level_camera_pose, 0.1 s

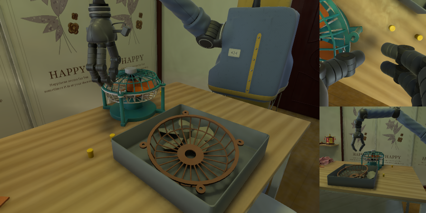R -165 189 617, 2 100 -3, -29 -2 -96, 23, tips 0 -23 175, 15 22 178, -15 23 178. Base. Camera 384, 0 43 90, 100 1 0
R459547404502600497471498404023t500500500i500500500m500500500 B500500500

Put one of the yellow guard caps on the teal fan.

R455555392501600495468495405015t500501500i500499500m500498500
